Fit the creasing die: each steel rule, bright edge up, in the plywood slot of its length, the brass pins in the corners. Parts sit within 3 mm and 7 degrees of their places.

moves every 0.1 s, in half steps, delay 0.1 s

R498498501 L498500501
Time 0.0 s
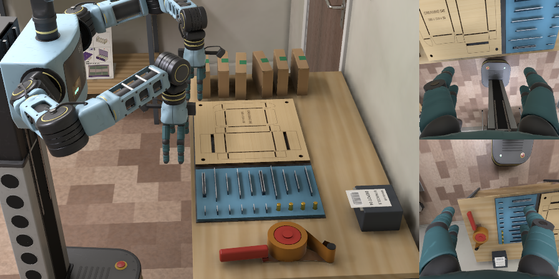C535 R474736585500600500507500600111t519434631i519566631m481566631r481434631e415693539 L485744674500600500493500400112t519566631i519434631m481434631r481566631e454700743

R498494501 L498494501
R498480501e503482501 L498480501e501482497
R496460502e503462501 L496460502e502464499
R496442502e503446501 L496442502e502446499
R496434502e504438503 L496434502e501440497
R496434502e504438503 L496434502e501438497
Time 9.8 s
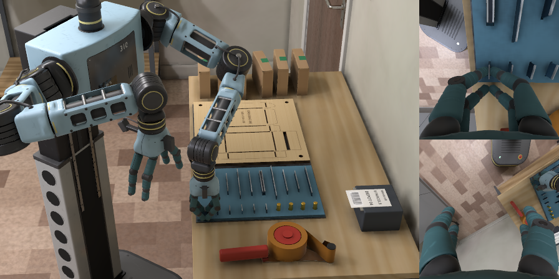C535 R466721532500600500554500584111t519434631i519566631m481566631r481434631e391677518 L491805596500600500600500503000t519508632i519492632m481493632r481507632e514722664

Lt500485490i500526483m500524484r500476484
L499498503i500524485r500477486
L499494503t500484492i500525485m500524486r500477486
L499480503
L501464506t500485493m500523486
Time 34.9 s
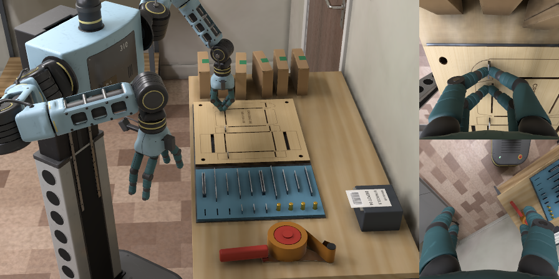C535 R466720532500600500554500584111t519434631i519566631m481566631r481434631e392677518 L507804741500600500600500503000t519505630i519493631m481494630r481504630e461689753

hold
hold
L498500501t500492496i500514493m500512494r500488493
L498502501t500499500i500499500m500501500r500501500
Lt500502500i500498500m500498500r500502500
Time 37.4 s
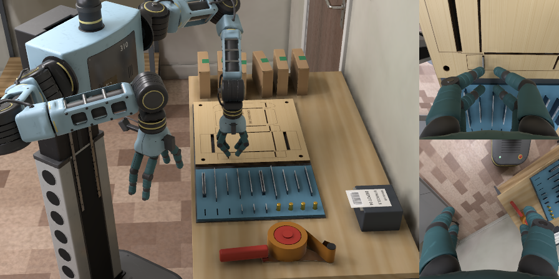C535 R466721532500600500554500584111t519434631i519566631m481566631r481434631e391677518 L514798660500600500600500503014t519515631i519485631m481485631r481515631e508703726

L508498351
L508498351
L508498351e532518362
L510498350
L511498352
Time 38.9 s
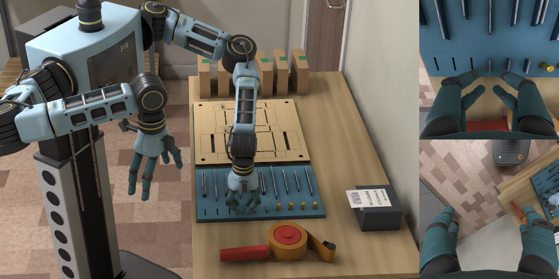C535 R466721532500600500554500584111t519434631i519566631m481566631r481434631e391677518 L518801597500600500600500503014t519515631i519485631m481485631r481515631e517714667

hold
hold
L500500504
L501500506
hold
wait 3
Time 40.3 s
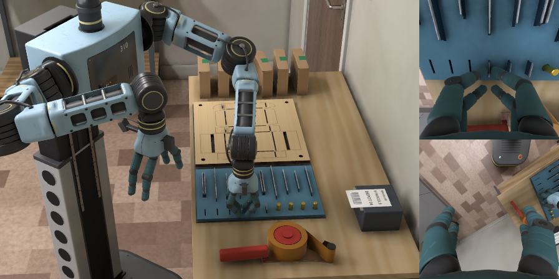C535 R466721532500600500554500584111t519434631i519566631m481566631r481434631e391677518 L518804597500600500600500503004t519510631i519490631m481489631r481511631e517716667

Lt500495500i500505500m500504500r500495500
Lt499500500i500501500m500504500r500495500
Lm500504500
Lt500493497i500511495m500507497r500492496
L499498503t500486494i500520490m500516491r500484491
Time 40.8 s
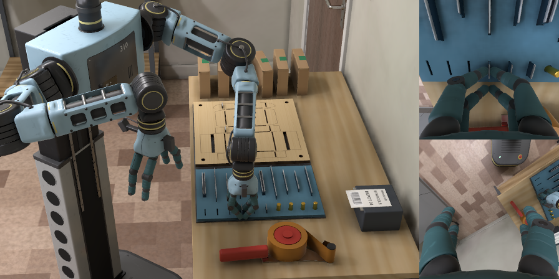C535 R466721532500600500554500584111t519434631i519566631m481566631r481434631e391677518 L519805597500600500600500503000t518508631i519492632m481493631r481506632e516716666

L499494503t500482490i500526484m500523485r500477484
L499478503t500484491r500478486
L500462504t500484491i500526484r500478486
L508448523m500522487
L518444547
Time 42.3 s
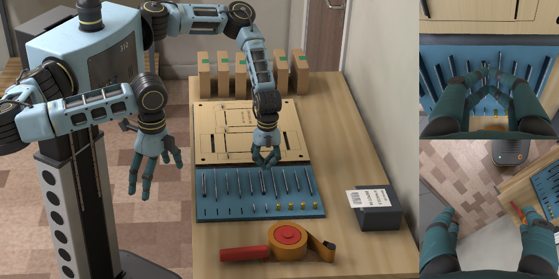C535 R466721532500600500554500584111t519434631i519566631m481566631r481434631e391677518 L539795644500600499600500503000t518505630i519493631m481495630r481505630e518705707

L551504624
L541510605
L527518569
L515524537
L506524515
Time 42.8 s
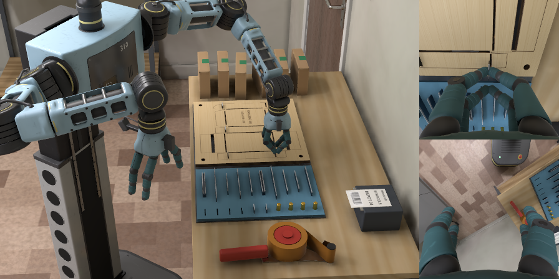C535 R466720532500600500554500584111t519434631i519566631m481566631r481434631e391677518 L549797665500600499600500503000t518505630i519493631m481495630r481505630e512704721

L500520504
Li499526484
Li499526484
Li499526484
Lt501485492i499526484
Li498526484
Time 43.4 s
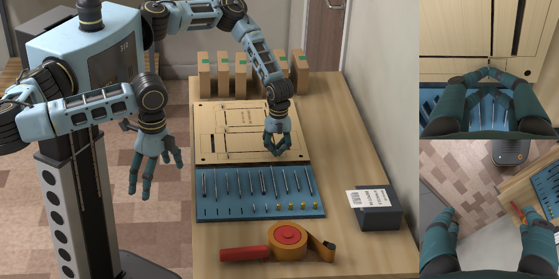C535 R466721532500600500554500584111t519434631i519566631m481566631r481434631e391677518 L549800666500600500600500503000t518505630i519493631m481495630r481505630e512705720

Li498526484
Li498526484
Li498526484
L496498497i498526484e505494493
Li498526484
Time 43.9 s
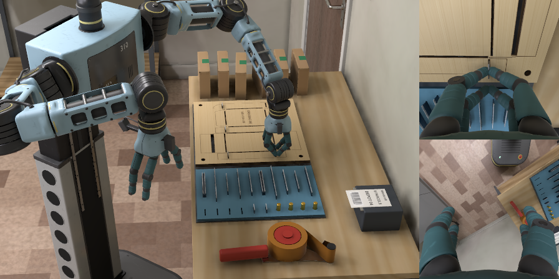C535 R466721532500600500554500584111t519434631i519566631m481566631r481434631e391677518 L549800666500600500600500503000t519505630i519493631m481495630r481505630e512705720

Li498526484
Li498526484
Li498526484
Li498526484
Li498526484
L498500501i498526484
L500504500i498526484
L500508500i498526484
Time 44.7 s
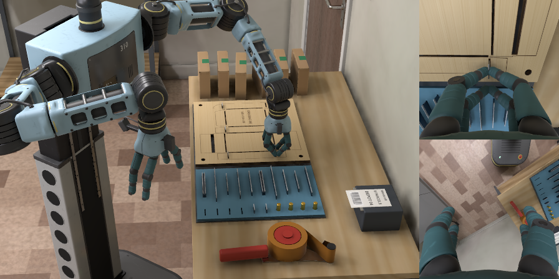C535 R466721532500600500554500584111t519434631i519566631m481566631r481434631e391677518 L549800666500600500600500503000t519505630i519493631m481495630r481505630e512704720

L500510500i498526484
L498512501i498526484
L498512501i498526484
L498512501i499526484
L497512499i499526484
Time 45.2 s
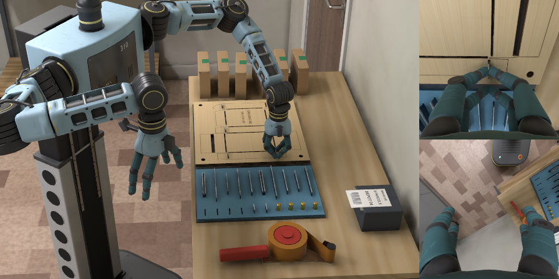C535 R466721532500600500554500584111t519434631i519566631m481566631r481434631e391677518 L549802666500600500600500503000t519505630i519493631m481495630r481505630e513705719

L497510499i499526484
Li499526484
Lt500485492i499526484
Li499526484
Li499526484
Li499526484
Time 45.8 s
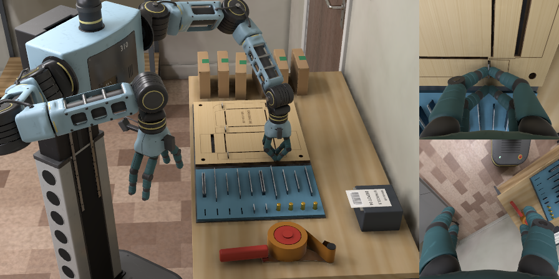C535 R466721532500600500554500584111t519434631i519566631m481566631r481434631e391677518 L549804665500600500600500503000t519505630i519493631m481495630r481505630e513706718

L498500501t500488495i499521489m500517491r500483491
Lt500496498i500507497m500506497r500494497
L498502501t500501500i500499500m500499500r500501500
Lt500503500i500497500m500497500r500503500
L498498501t500505500i500495500m500495500r500505500
L498484501t500508500i500492500m500494500r500507500
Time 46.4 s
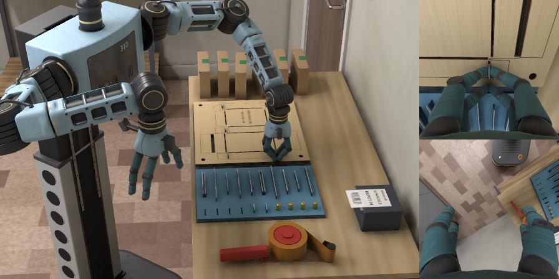C535 R466721532500600500554500584111t519434631i519566631m481566631r481434631e391677518 L549805666500600500600500503001t519508631i519491631m481492630r481507630e513706718

L495468494i500491500m500494501
L487458466t500504500i500496499r500505500
L476460432
L466470396i500501500
L460484376m500499500
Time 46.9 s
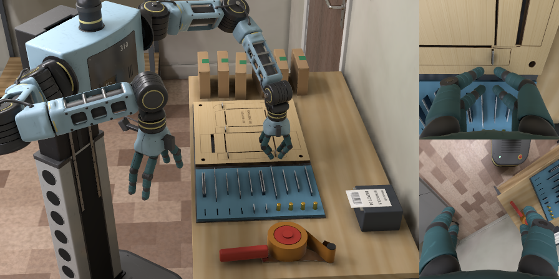C535 R466720532500600500554500584111t519434631i519566631m481566631r481434631e391677518 L547799659500600500600500504015t519515631i519484631m481486631r481514630e513704718

L456492363e536512405
L454498359r500500501e533512395
L453498358
L454498359
L452496360
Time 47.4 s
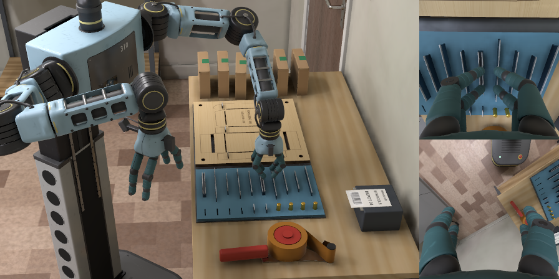C535 R466721532500600500554500584111t519434631i519566631m481566631r481434631e391677518 L539798632500600501600500503014t519515631i519485631m481485631r481515631e520707700

L452498360
L454500364
L457502374
L464506401
L476510432
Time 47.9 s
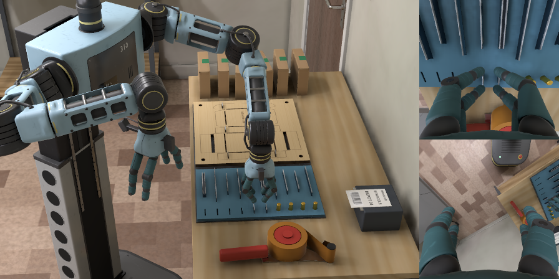C535 R466721532500600500554500584111t519434631i519566631m481566631r481434631e391677518 L530798604500600501600500503014t519515631i519485631m481485631r481515631e520711676

L485514463
L493516483
L498512496
hold
L499502503
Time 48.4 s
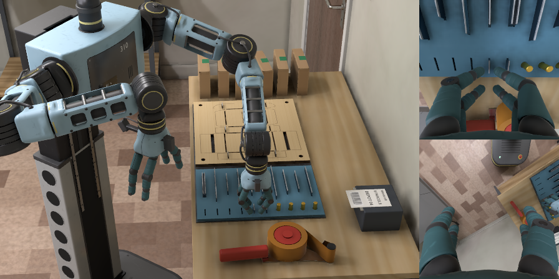C535 R466721532500600500554500584111t519434631i519566631m481566631r481434631e391677518 L527801597500600500600500503014t519515631i519485631m481485631r481515631e517714667

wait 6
L500500504
hold
hold
L499498503
hold
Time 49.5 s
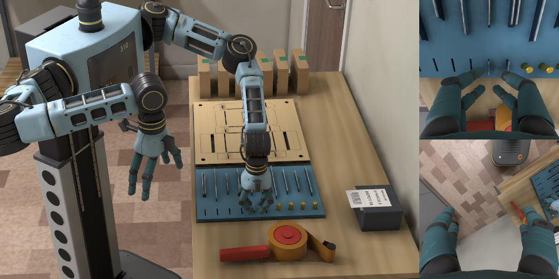C535 R466721532500600500554500584111t519434631i519566631m481566631r481434631e391678518 L528801598500600500600500503014t519515631i519485631m481485631r481515631e517714667

hold
L498506501
L498514501t500495500i500505500m500505500r500494500
L496518502
L496518502i500505500m500505500r500494500
L497516504t500495500i500505500m500505500r500494500
L499512503t500495500i500505500m500505500r500494500
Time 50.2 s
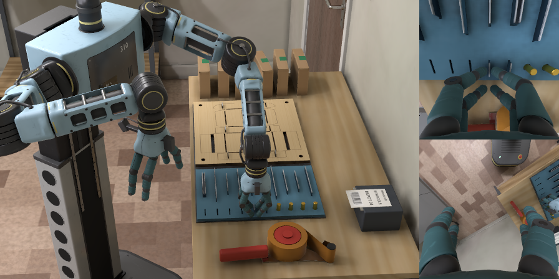C535 R466721532500600500554500584111t519434631i519566631m481566631r481434631e391678518 L527803598500600500600500503005t519511631i519489631m481489631r481510631e517715666

Lt500495500i500505500m500505500
Lt500498499i500504498m500504498r500495498
Lt500493496i500514493m500513493r500486492
Lt500487492i500522487m500521487r500478486
L499498503t500485491i500524485m500524485r500476484
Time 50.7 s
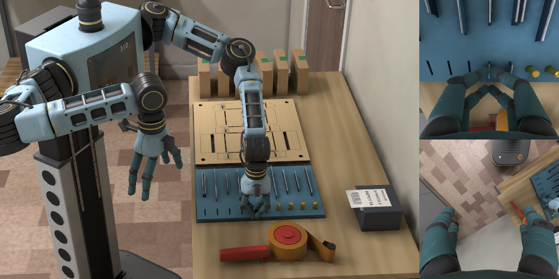C535 R466721532500600500554500584111t519434631i519566631m481566631r481434631e391678518 L527805598500600500600500503000t519507630i519493631m481493631r481505631e516716666

L499494503t500485492r500476485
L499478503t500486493
L500464504i500523486
L503450523
L506446546
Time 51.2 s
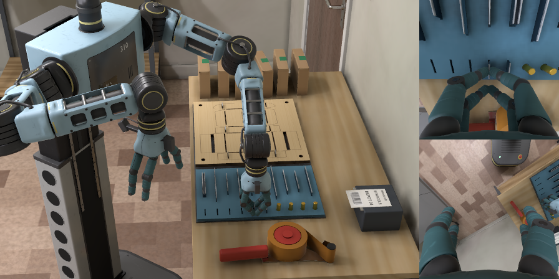C535 R466721532500600500554500584111t519434631i519566631m481566631r481434631e391678518 L528802598500600500600500503000t519506630i519494630m481494630r481504631e517715667

L514454583e524462580
L519470614
L524484636
L525494647
L526498649
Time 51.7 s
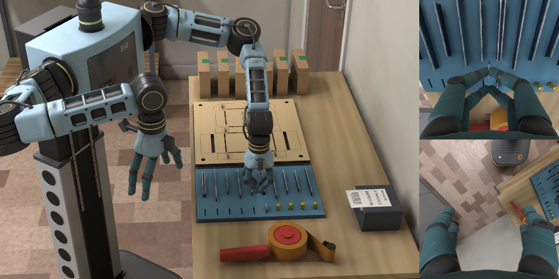C535 R466721532500600500554500584111t519434631i519566631m481566631r481434631e391678518 L531795616501600499600499503000t519506630i519494630m481494630r481504631e521708683

L524500650
L524500650
L523500648
L525500647
L525500647
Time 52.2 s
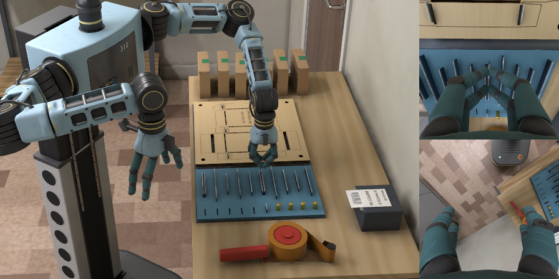C535 R466721532500600500554500584111t519434631i519566631m481566631r481434631e391677518 L537794646500600499600500503000t519506630i519494630m481494630r481504631e517705710

L525500647
L525500647
L525500647
L524498645
L524498645
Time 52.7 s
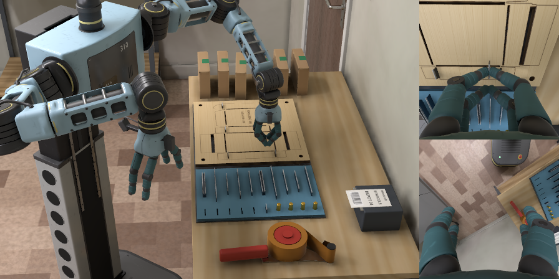C535 R466721532500600500554500584111t519434631i519566631m481566631r481434631e391677518 L542795676500600499600500503000t519506630i519494630m481494630r481504631e506702729

L524500641
L521506627
L518512603
L511518569
L506522537
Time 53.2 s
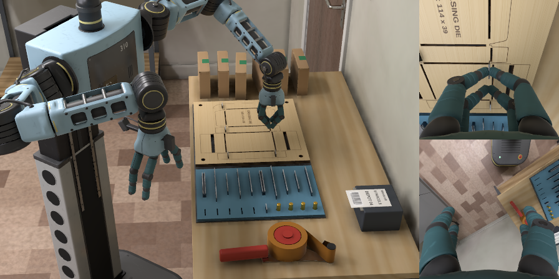C535 R466720532500600500554500584111t519434631i519566631m481566631r481434631e391677518 L547796701500600499600500503000t519506630i519494630m481494630r481504631e496699739

L500522513
L497518504
L498510501
hold
hold
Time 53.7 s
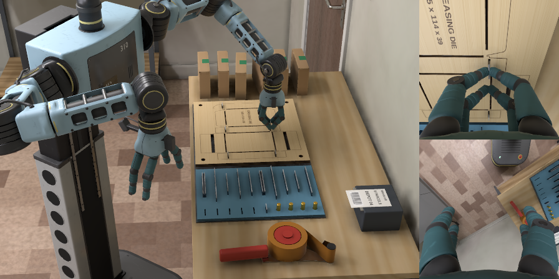C535 R466721532500600500554500584111t519434631i519566631m481566631r481434631e391677518 L548800704500600500600500503000t519506630i519494630m481494630r481504631e496700739

L497500499
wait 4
L496498497
hold
hold
hold
L497502499
L497504499
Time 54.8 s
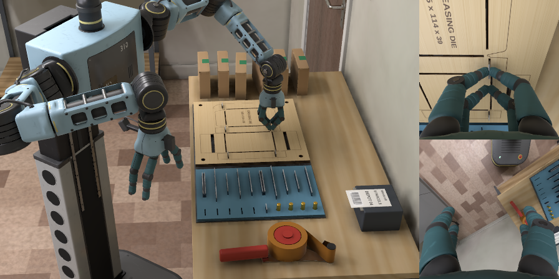C535 R466721532500600500554500584111t519434631i519566631m481566631r481434631e391677518 L548800704500600500600500503000t519506630i519494630m481494630r481504631e496700739

L497508499
L497510499
L497512499
L497514499
L497512499
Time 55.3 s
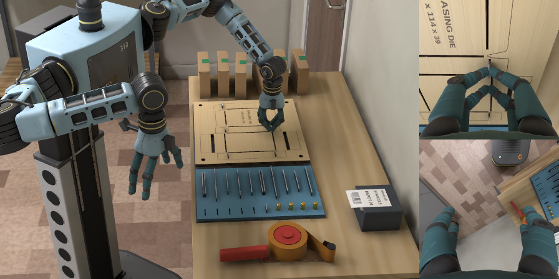C535 R466721532500600500554500584111t519434631i519566631m481566631r481434631e391677518 L547802704500600500600500503000t519506630i519494630m481494630r481504631e497700738

L498512501
hold
hold
L497500499
hold
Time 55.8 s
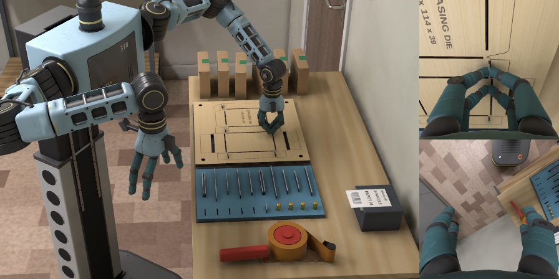C535 R466721532500600500554500584111t519434631i519566631m481566631r481434631e391677518 L548804704500600500600500503000t519506630i519494630m481494630r481504631e498701737

hold
L497500499t500493497i500513494m500512494r500488494
Lt500499500i500499500m500501500r500501500
L497502499t500502500i500498500m500498500r500502500
L498498501t500504500i500496500m500496500r500504500
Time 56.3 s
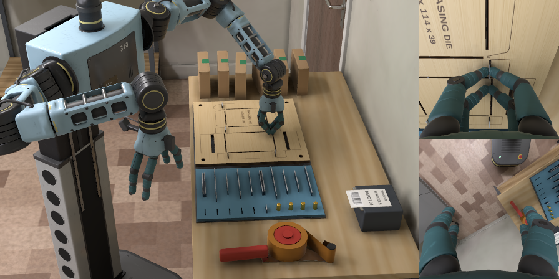C535 R466721532500600500554500584111t519434631i519566631m481566631r481434631e391677518 L547804703500600500600500503000t519507630i519493631m481493631r481505631e498701737

L497484499t500507500i500494500m500494500r500508500
L496466493t500508500i500494500m500494500
L495458464t500504501r500506500
L491460430m500497500
L488472394e534502474
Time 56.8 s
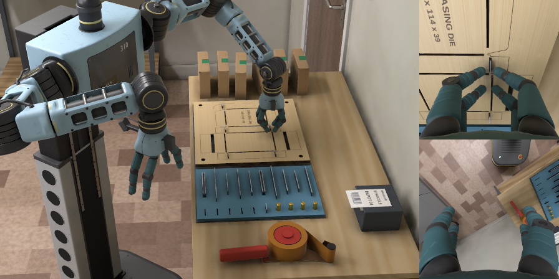C535 R466721532500600500554500584111t519434631i519566631m481566631r481434631e391677518 L547801702500600500600500503013t519515630i519486631m481487631r481513631e497700738

L485484372r500501500e550506454
L485492359
L485494354
L482496354
L482498354
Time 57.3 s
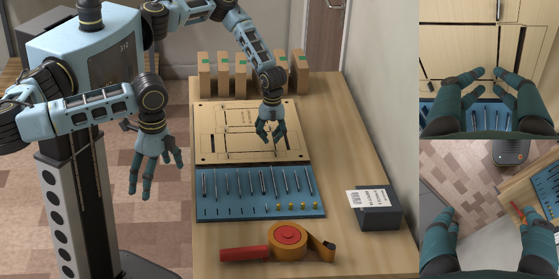C535 R466721532500600500554500584111t519434631i519566631m481566631r481434631e391677518 L545798681500600500600500503013t519515631i519485631m481485631r481515631e506701729

L481498355t500501500
L482498352
L482498352e547514387
L482498352
L482498354
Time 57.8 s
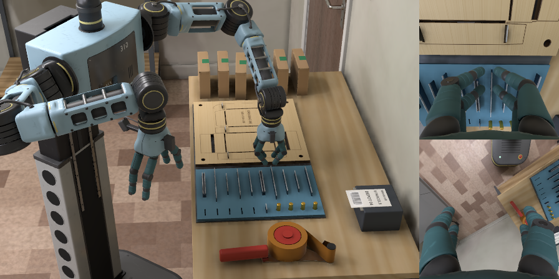C535 R466721532500600500554500584111t519434631i519566631m481566631r481434631e391677518 L542797651500600501600500503014t519515631i519485631m481485631r481515631e517705710

L482498354
L481498355
L482498356
L483498360
L484502371
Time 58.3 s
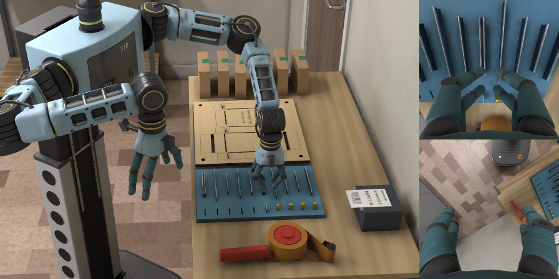C535 R466721532500600500554500584111t519434631i519566631m481566631r481434631e391678518 L539797618500600501600500503014t519515631i519485631m481485631r481515631e521709685

L487506396
L491512430
L494514463
L497516486
hold
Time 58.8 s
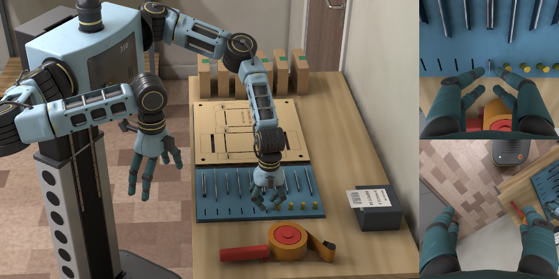C535 R466721531500600500554500584111t519434631i519566631m481566631r481434631e391678518 L536799598500600501600500503014t519515631i519485631m481485631r481515631e518713666

hold
L499502503
hold
hold
hold
hold
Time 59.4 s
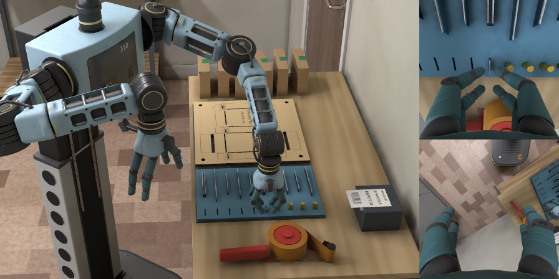C535 R466721532500600500554500584111t519434631i519566631m481566631r481434631e391678518 L536801598500600500600500503014t519515631i519485631m481485631r481515631e517714665

hold
L500498504
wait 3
L499506503
L501514502t500495500i500504500m500504500r500495500
L499520503
L499520503t500495500i500504500m500504500r500495500
L499518503t500495500i500504500m500505500r500495500
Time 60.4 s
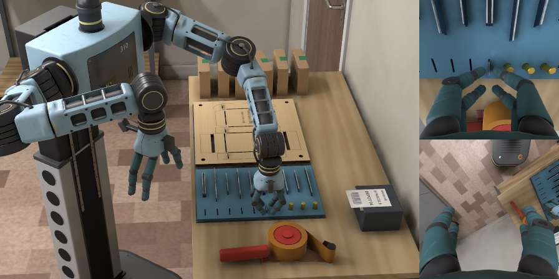C535 R466721532500600500554500584111t519434631i519566631m481566631r481434631e391678518 L537802598500600500600500503010t519513631i519487631m481487631r481513631e517715665

L499512503t500495500i500504500r500495500
L499506503t500495500i500504500m500504500r500495500
Lt500496500i500505500m500505500r500496500
Lt500496498i500505498m500505498r500495498
Lt500491495i500515492m500514493r500486492
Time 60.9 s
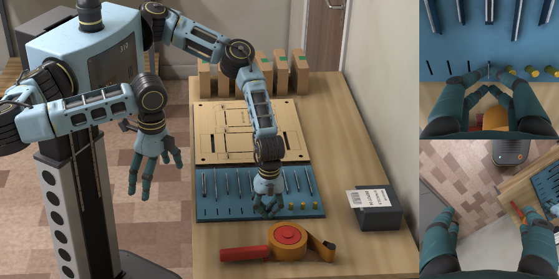C535 R466721532500600500554500584111t519434631i519566631m481566631r481434631e391678518 L537805598500600500600500503000t519506632i519491631m481492631r481506632e516716664

L499498503t500485491i500523486m500522487r500478486
L499494503t500484491i500524485m500523486r500477485
L499480503i500524486r500477486
L499464507r500477486
L501450524
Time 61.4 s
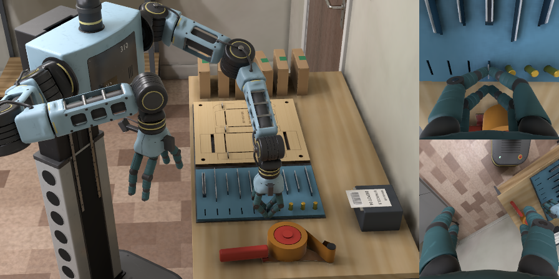C535 R466721532500600500554500584111t519434631i519566631m481566631r481434631e391678518 L537805598500600500600500503000t519505630i519493630m481494630r481504630e516716664

L501444549
L506454585e526460581
L506470616501500502500
L507484639
L508494649
